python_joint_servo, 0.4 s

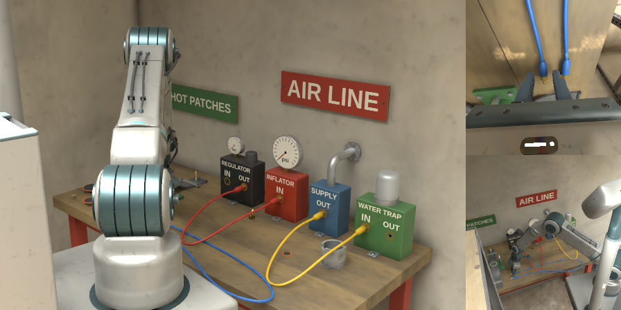R joints -54 54 2 89 23 25 -61, 384 531 34, -2 29 -96, -100 -9 0, 30. Torso joints 586. Camera -330 -740 660, 59 74 -31, 78 -62 0
arm.servo_j([-0.935, 0.950, 0.031, 1.555, 0.401, 0.437, -1.063])
arm.gripper.move(0.030)
torso.move(0.586)

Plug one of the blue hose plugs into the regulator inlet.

arm.servo_j([-0.924, 0.992, 0.046, 1.543, 0.400, 0.405, -1.075])
